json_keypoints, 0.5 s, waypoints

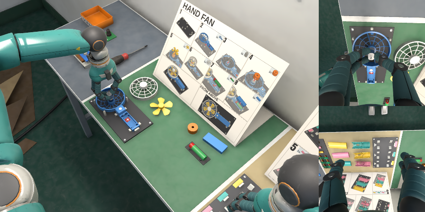R 423 -118 214, 0 0 -100, 0 100 0, 126, tips 0 -75 146, 12 74 147, -12 74 147. L 455 514 59, 0 0 -100, 100 -6 0, 7, tips 0 12 145, 12 -11 146, -12 -13 146. Base. Camera 190 -123 814, 37 49 -79, 76 -65 -5
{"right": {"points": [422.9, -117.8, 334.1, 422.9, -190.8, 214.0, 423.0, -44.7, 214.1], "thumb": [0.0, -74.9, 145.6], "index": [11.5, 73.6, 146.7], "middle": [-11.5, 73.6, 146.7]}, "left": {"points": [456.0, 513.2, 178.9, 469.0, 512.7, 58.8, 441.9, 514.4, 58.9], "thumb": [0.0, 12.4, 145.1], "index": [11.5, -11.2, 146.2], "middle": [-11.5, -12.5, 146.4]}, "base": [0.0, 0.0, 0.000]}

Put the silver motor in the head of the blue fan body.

{"right": {"points": [423.0, -117.8, 334.0, 423.0, -190.8, 213.9, 423.1, -44.7, 214.0]}, "left": {"points": [460.2, 514.7, 166.5, 466.9, 513.3, 46.3, 446.9, 514.8, 46.9], "thumb": [0.0, 0.5, 140.1], "index": [11.5, -2.9, 142.9], "middle": [-11.5, -3.0, 142.9]}, "base": [-0.1, 0.0, 0.000]}
